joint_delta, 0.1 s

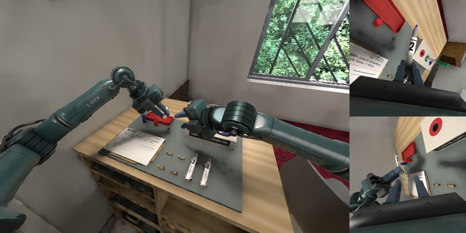R joints 76 27 -73 112 -130 52 113, 494 80 155, 52 69 -50, -10 -53 -84, 35. L joints 66 44 -47 96 -96 80 60, 550 159 136, 32 -52 -79, 18 -79 59, 14. Torso joints 258. Base. Camera 116 19 426, 81 18 -55, 22 -98 0

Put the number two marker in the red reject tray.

R556485474523565621485500 L557460450458411550638486 B500500500
